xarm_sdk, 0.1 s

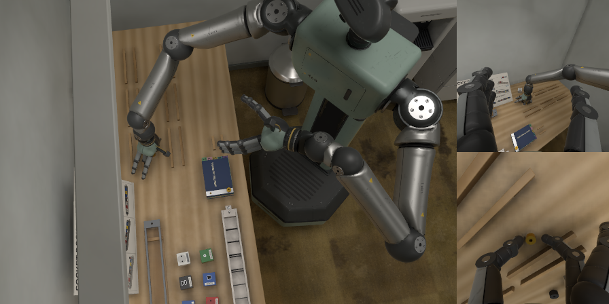R 547 -434 19, 5 0 -100, 97 25 5, 29, tips 0 -24 145, 23 102 129, 0 22 147, -23 103 129. L 423 -108 622, 31 -92 -24, -94 -33 4, 126, tips 0 76 145, 23 -74 147, 0 -74 147, -23 -74 147. Base. Camera 793 204 1758, -25 -23 -94, -67 75 -1
right.set_servo_cartesian([547.0, -434.4, 18.9, 177.1, 0.6, 104.2])
right.set_gripper_position(194)
right.move_thumb(0.0, -24.3, 144.7)
right.move_index(23.0, 102.2, 129.1)
right.move_middle(0.0, 22.1, 146.8)
right.move_ring(-23.0, 102.7, 128.9)
left.set_servo_cartesian([422.9, -107.9, 622.2, 170.1, -75.9, -61.1])
left.set_gripper_position(850)
left.move_thumb(0.0, 75.7, 144.9)
left.move_index(23.0, -74.1, 146.5)
left.move_middle(0.0, -74.1, 146.5)
left.move_ring(-23.0, -74.1, 146.5)
base.move(0.0, 0.0, 0.0)

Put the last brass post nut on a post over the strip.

right.set_servo_cartesian([547.3, -434.8, 16.7, 177.1, 0.5, 104.3])
right.set_gripper_position(142)
right.move_thumb(0.0, -20.3, 144.7)
right.move_index(23.0, 101.9, 129.5)
right.move_middle(0.0, 16.1, 146.9)
right.move_ring(-23.0, 102.1, 129.1)
left.set_servo_cartesian([423.1, -108.0, 622.2, 170.2, -75.9, -61.2])
